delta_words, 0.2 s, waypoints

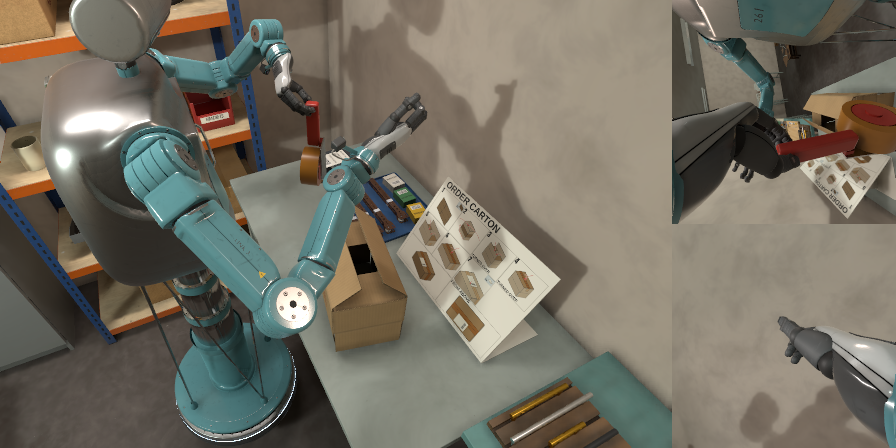R 110 431 827, 1 -43 90, 99 -10 -6, 0, tips 65 96 79, 23 80 105, 5 84 111. L -78 533 983, 72 67 -17, 21 2 98, 16, tips 16 -31 124, 21 -61 125, 6 -62 126. Base. Camera 1795, -1 70 72, 100 2 0

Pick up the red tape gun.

R right 0t500500499i500500500m500500500 L right 29 up 33 near 17 tipnear 1 ccw 5 close 15t502463482i499524489m499515493
